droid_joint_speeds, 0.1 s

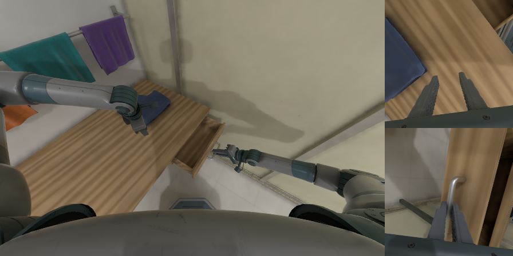R joints 27 51 -77 102 -141 13 -87, 493 -150 690, 42 65 -64, 34 54 77, 12. L joints 93 48 -109 133 65 -83 25, 498 246 951, 23 11 -97, -87 -42 -26, 45. Torso joints 767. Base. Head 0 54. Camera 128 1 1482, 58 0 -82, 0 -100 0

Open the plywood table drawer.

[-0.05, 0.22, -0.08, 0.06, 0.05, -0.20, -0.06, 1.00, 0.00, 0.00, 0.00, 0.00, 0.00, 0.00, 0.00, 0.65, 0.000, 0.000, 0.000, 0.00, 0.00, 0.00]
